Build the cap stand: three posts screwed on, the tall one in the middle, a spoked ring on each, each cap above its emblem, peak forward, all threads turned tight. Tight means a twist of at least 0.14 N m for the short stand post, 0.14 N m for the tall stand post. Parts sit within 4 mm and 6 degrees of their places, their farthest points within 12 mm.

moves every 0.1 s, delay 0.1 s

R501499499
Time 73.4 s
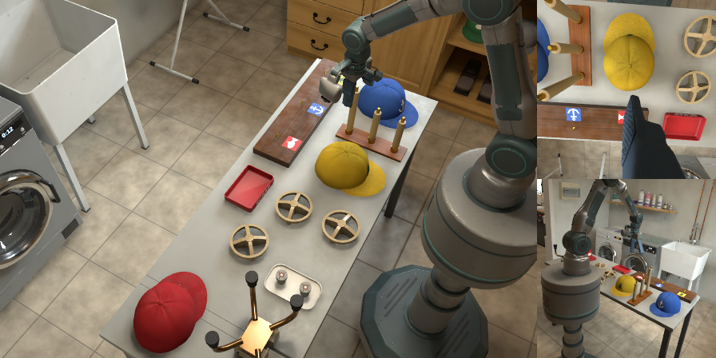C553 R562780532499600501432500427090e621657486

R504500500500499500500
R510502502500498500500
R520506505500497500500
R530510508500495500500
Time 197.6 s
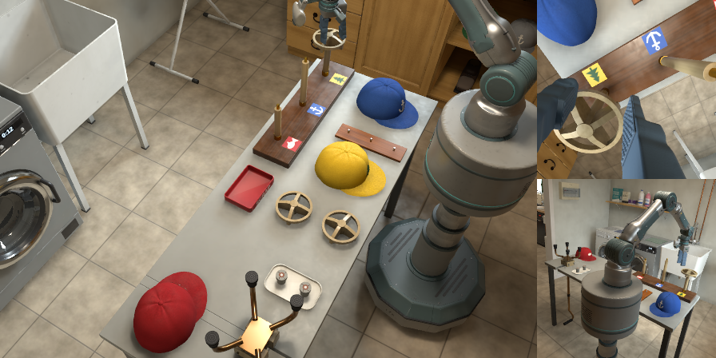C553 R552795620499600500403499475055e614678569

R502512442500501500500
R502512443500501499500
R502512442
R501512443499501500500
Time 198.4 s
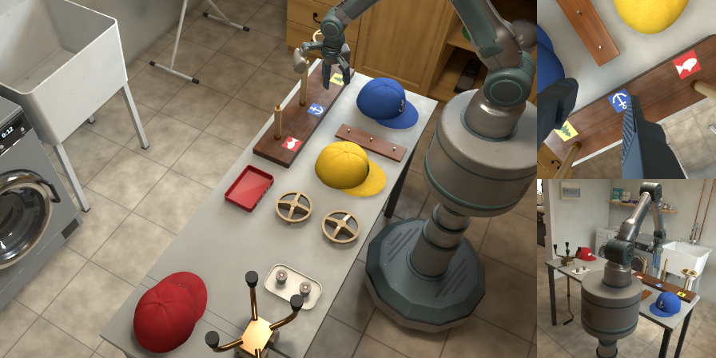C553 R552806573499600501402500478056e610671547

R502512443499501500500
R502512443
R502512443499501500500
R502512444499501500500
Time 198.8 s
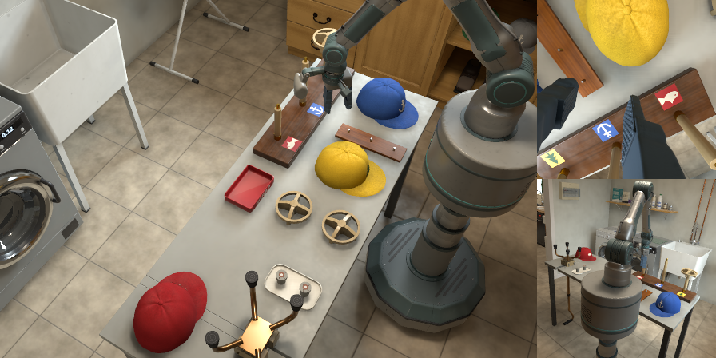C553 R551812549500600500402500479055e606670536

R502513444500501500500
R502513444500501500500
R502513443499501500500
R502512443499501500500
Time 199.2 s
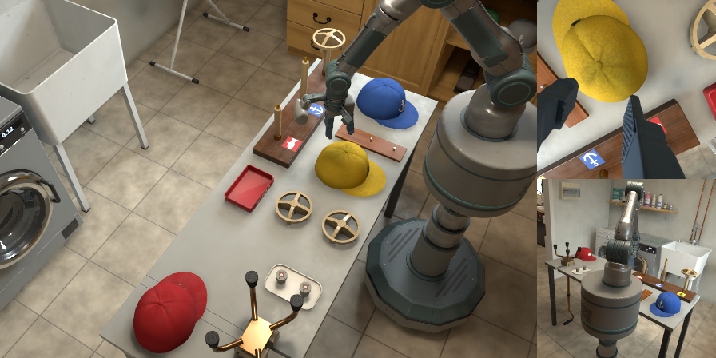C553 R551818525500600501402500481056e602673523

R502512444499501500500
R502512444499501501500
R502512444499501501500
R502512443
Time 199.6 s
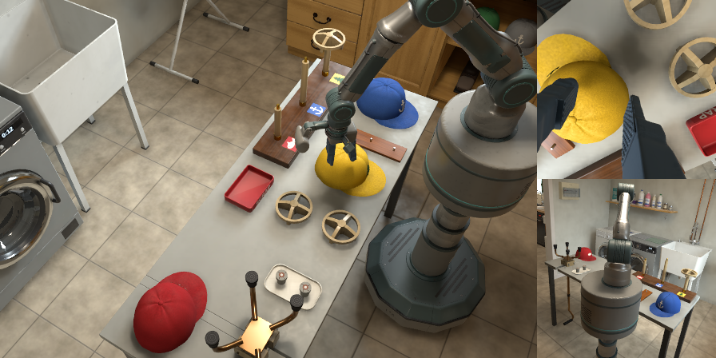C553 R551823502500600500402500483056e599677509

R501512443500501500500
R501513444
R501514446499501500500
R502516450
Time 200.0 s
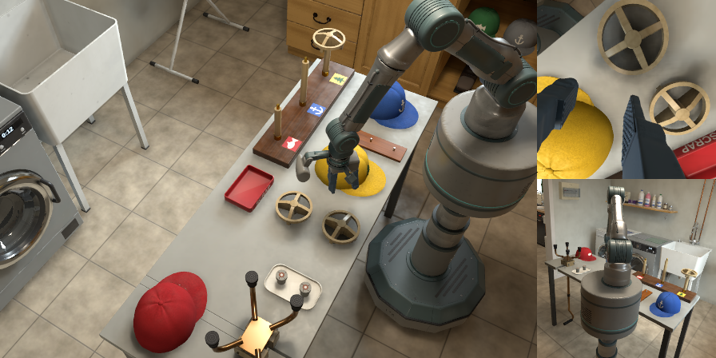C553 R551829479500600501401500484056e598683494

R501520459499501500500
R501523471
R501521484
R501516494
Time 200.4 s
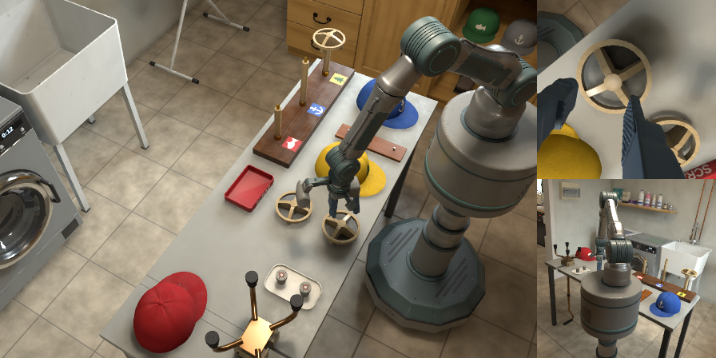C553 R551838465500600501401500485055e595692485

R502508499
R501502500
hold
hold
hold
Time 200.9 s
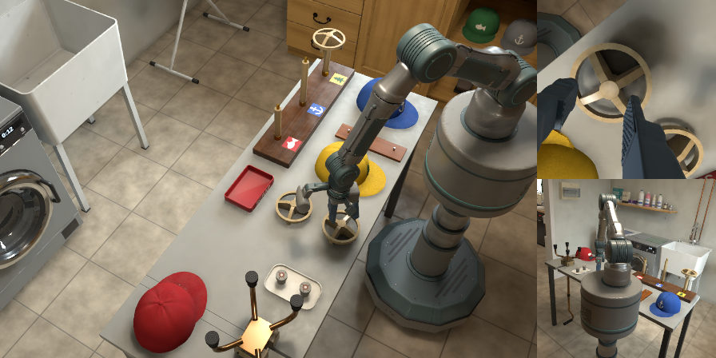C553 R551841465500600500401500485056e594693484

hold
R502499501
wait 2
R501498501
hold
R501499500
R501502499
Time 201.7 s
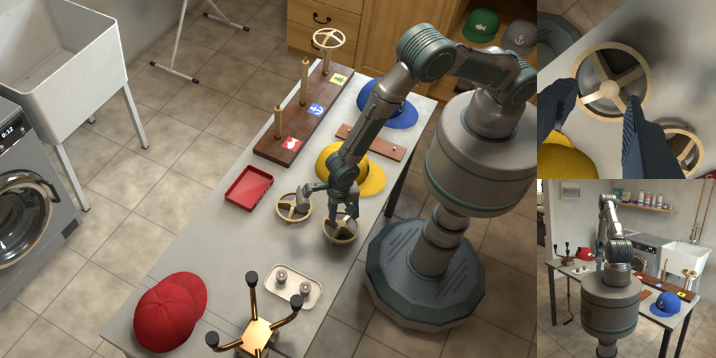C553 R551841465500600500401500485056e594693485

R500506497
R500514497
R500521497500499501500
R502523498
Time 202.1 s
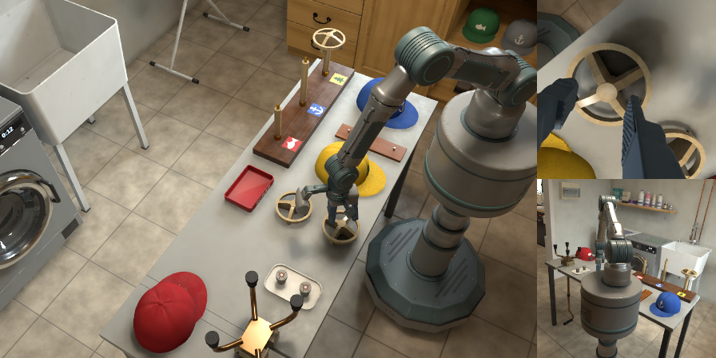C553 R551845464500600500401500485056e591698483

R503520499
R503512500
R503505501
R502501501
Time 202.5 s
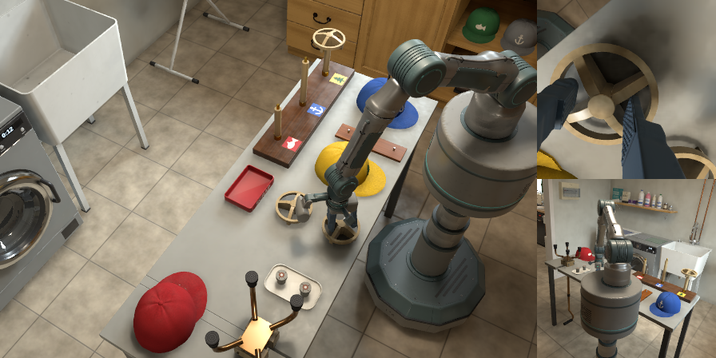C553 R551853464500600500401500484055e590703482

hold
hold
R501498500500500500460
R501498500500500500460
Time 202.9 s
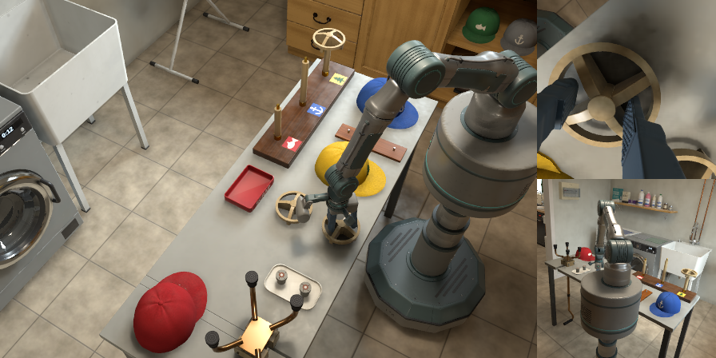C553 R551853464500600500401500484056e589703482

R501498500500500500460
R502499500500500500460
R502499500500500500490
R502499500500500500490
R501498500500500500490
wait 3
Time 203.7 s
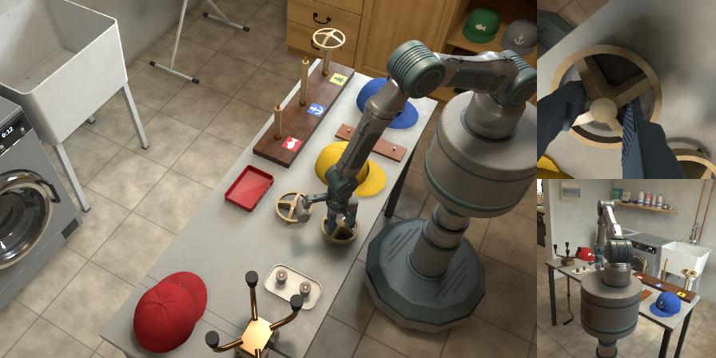C553 R551853464500600500401500484045e589703482

hold
R501494500
R502488500
R501475500
R501464501
R500455505
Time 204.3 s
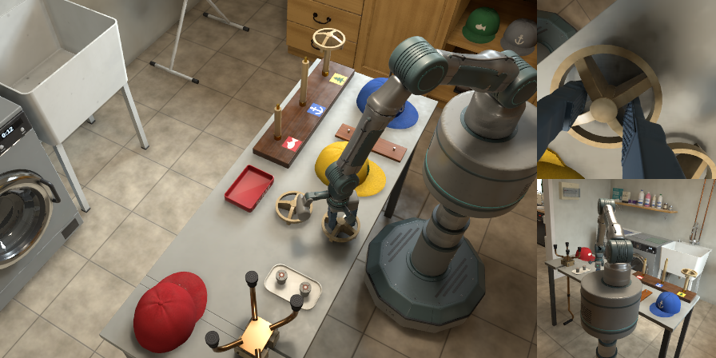C553 R551846464499600500401499484045e593696483

R500454512
R497458524
R494465535
R493472545500499500500
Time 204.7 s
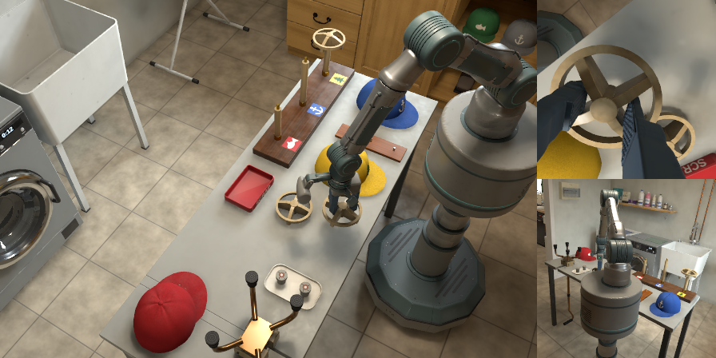C553 R550829471499600500401499484045e598683492

R491476551
R492478554501499500500
R492478554501499499500
R492478554
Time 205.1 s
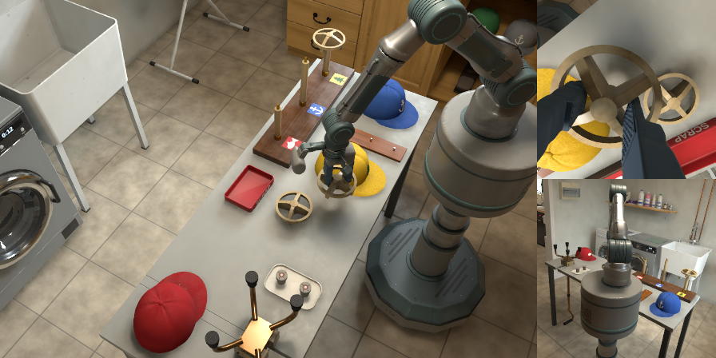C553 R547820492499600499402499482045e600676506

R491478554501499500500
R491478554
R491478553500498500500
R492478553
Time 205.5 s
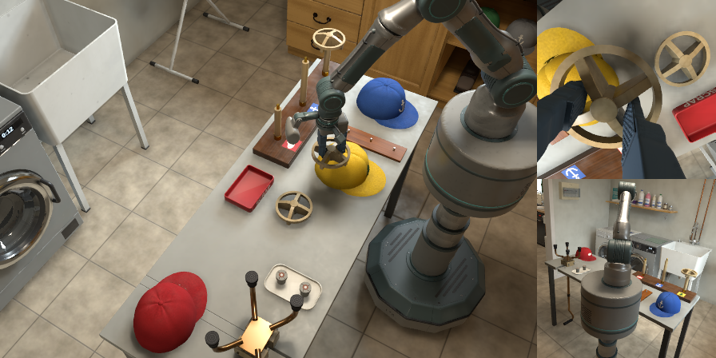C553 R543811515500600500402500481045e603672519

R491477554
R491477554501499501500
R491478554
R492478554501499500500
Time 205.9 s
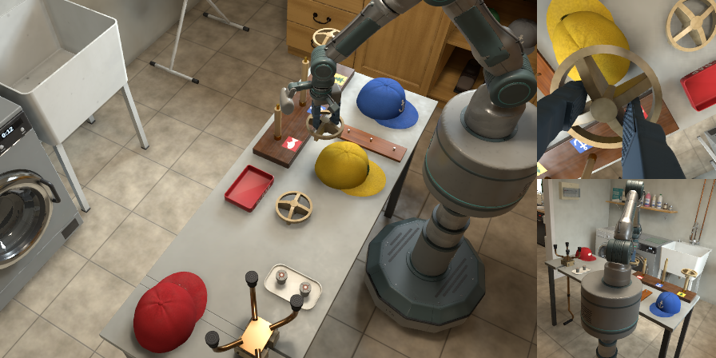C553 R539802537500600499402499479045e606670530

R491478554501499500500
R491478554
R491478553500499500500
R492478553500499500500
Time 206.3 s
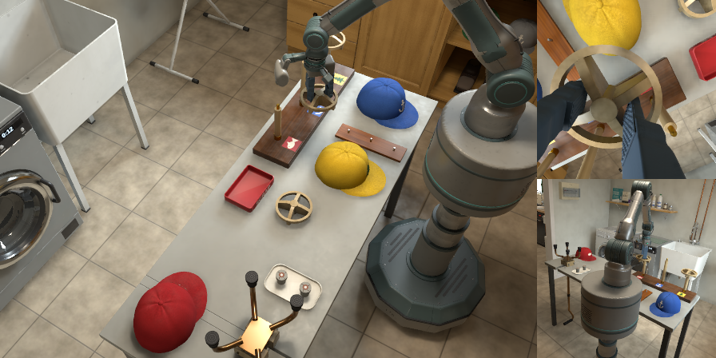C553 R535794560500600500403500478045e607671541

R492478554
R492478554501499500500
R491479553501498500500
R491481552
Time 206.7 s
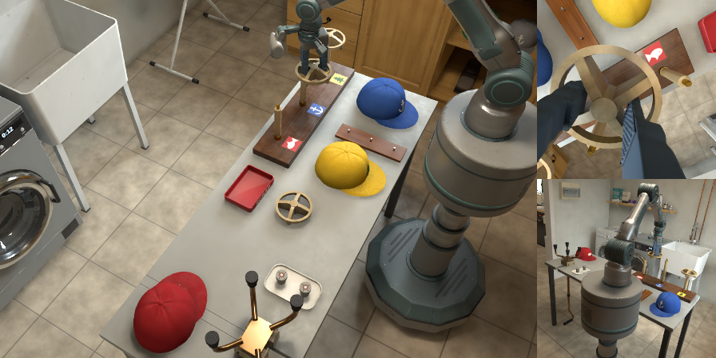C553 R532785582500600500403500476045e607674550

R493485548
R495495539500499501500
R497505528
R499512515
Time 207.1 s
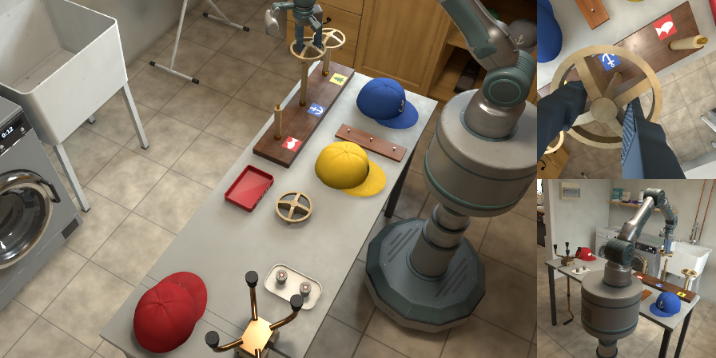C553 R529781601500600499403500474045e605680559

R500512505
R501507500
hold
hold
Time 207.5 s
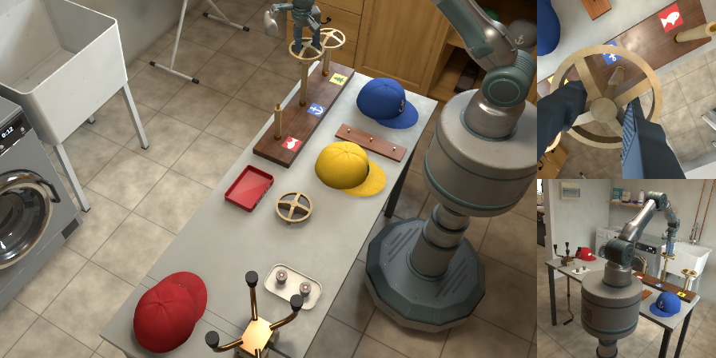C553 R528786603500600500403500474045e604682560

R501499500
R500500500
R500501499
R501502499
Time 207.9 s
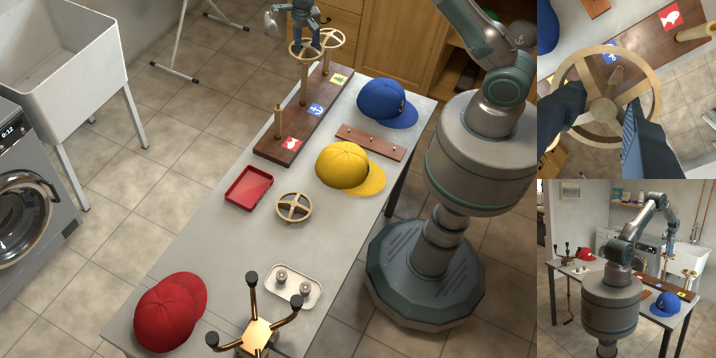C553 R528786603500600500403500474045e603683560

R501503499
R502504500
R502505500
R502505500
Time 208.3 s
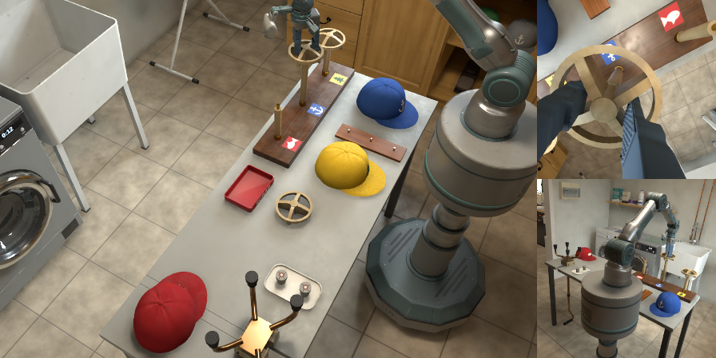C553 R528788603500600500403500474045e603683560

R501506500
R501506500
R501507500
R501508500
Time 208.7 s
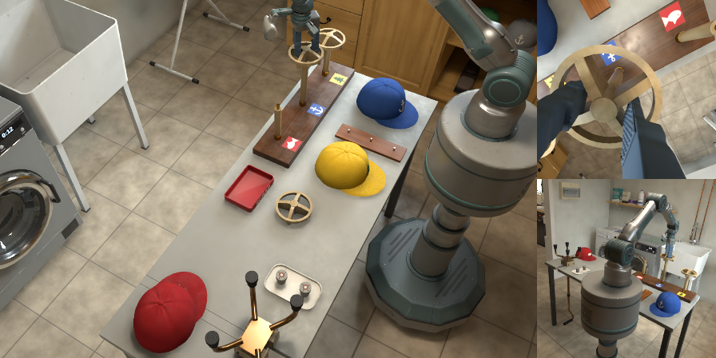C553 R528790603500600500403500474045e602685561

R501509500
R501508500
R501508500
R501508500
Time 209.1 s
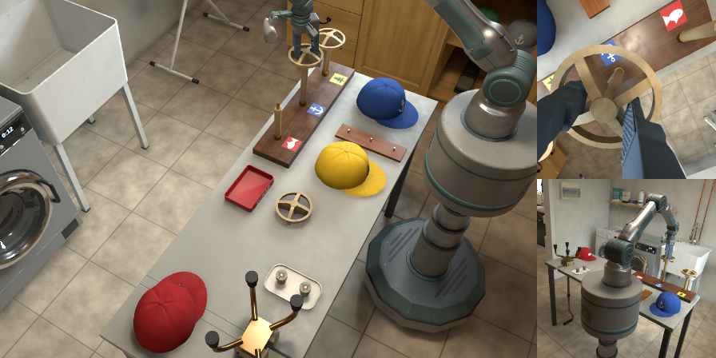C553 R528792603500600500403500474045e601686561

R501509500
R501511500
R501512500
hold
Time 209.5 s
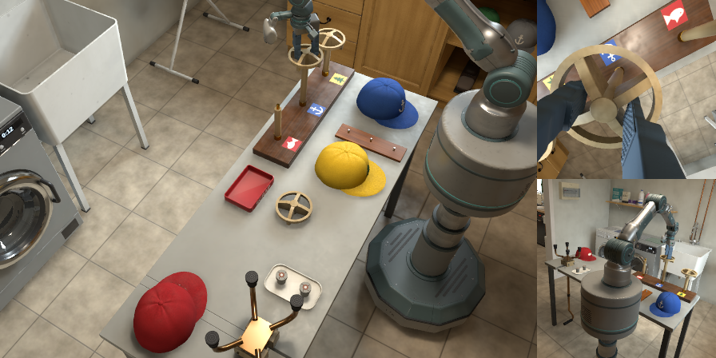C553 R528793603501600500403501474045e601686561

hold
R502510501
hold
R501506500
